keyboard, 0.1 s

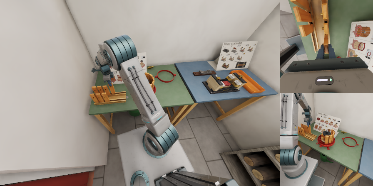R -252 587 543, -1 100 0, -13 0 99, 13. Base. Camera 763, 0 80 60, 100 0 0

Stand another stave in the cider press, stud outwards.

> d23 r8 s8 x13
